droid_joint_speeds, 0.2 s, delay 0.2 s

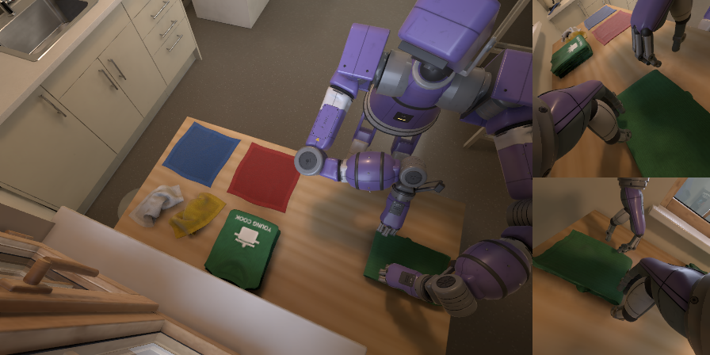R joints 81 13 -80 121 29 -108 97, 379 73 906, -11 10 -99, 99 -8 -12, 34, tips 15 22 124, 21 71 125, 4 71 126, -12 72 122. L joints 97 33 -78 70 99 -79 -61, 537 134 893, -7 23 -97, 11 97 22, 34, tips 15 -23 124, 21 -71 125, 4 -71 125, -13 -72 122. Torso joints 442. Base. Camera 752 -139 1816, -37 -24 -90, -39 92 -8

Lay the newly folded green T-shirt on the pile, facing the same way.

[0.25, 0.08, -0.15, -0.05, 0.42, -0.06, 0.81, 0.65, 0.000, 0.000, 0.000, 0.000, 0.000, 0.000, 0.000, 0.000, 0.000, 0.000, 0.000, 0.000, 0.05, -0.22, -0.08, -0.10, -0.08, -0.04, 0.14, 0.64, 0.000, 0.000, 0.000, 0.000, 0.000, 0.000, 0.000, 0.000, 0.000, 0.000, 0.000, 0.000, -0.002, 0.000, 0.000, 0.00]
